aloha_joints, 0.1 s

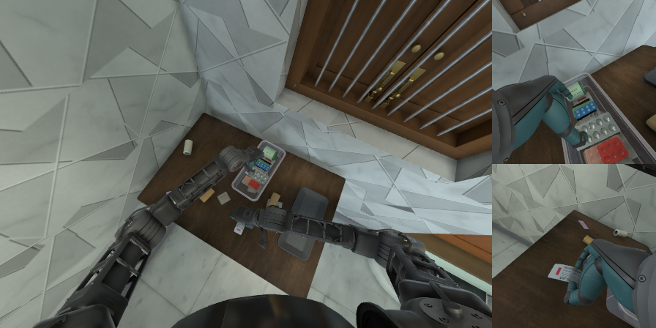R joints 12 39 -71 118 26 -47 17, 240 10 829, -19 10 -98, 54 84 -2, 18, tips 17 23 107, 17 69 108, 6 43 68, -10 41 60. L joints 35 14 -62 82 37 -52 18, 496 -86 868, -15 -15 -98, -76 64 1, 53, tips 15 -2 122, 15 -97 125, 6 -43 74, -10 -40 66. Torso joints 467. Base. Head -6 69. Camera 216 -6 1605, 36 -4 -93, -10 -99 0
[0.610, 0.237, -1.078, 1.434, 0.654, -0.903, 0.322, 0.55, 0.015, -0.002, 0.122, 0.015, -0.097, 0.125, 0.006, -0.043, 0.074, -0.010, -0.040, 0.066, 0.218, 0.681, -1.232, 2.058, 0.455, -0.818, 0.297, 0.19, 0.017, 0.023, 0.107, 0.017, 0.069, 0.108, 0.006, 0.043, 0.068, -0.010, 0.041, 0.060, 0.467, 0.000, 0.000, 0.000, -0.101, 1.198]

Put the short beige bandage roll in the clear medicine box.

[0.546, 0.424, -1.052, 1.616, 0.731, -0.899, 0.260, 0.65, 0.015, 0.006, 0.124, 0.015, -0.100, 0.125, 0.006, -0.043, 0.074, -0.010, -0.041, 0.066, 0.186, 0.695, -1.155, 2.148, 0.388, -0.905, 0.431, 0.15, 0.016, 0.025, 0.106, 0.017, 0.067, 0.107, 0.006, 0.043, 0.069, -0.010, 0.041, 0.060, 0.467, 0.000, 0.000, 0.000, -0.102, 1.197]
